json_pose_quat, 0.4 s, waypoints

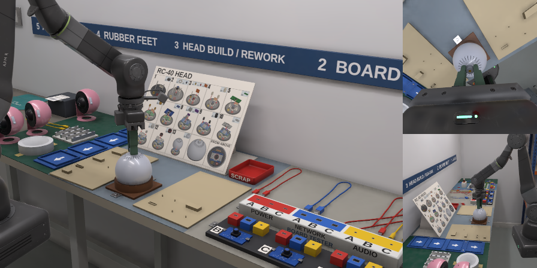R 398 -227 120, 0 0 -100, -68 -73 0, 17. Base. Camera -630 -959 596, 84 43 -33, 45 -89 1
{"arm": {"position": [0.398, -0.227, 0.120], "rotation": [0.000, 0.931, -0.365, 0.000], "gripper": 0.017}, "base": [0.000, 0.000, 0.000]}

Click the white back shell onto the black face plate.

{"arm": {"position": [0.397, -0.226, 0.109], "rotation": [0.001, 0.931, -0.366, -0.001], "gripper": 0.012}}
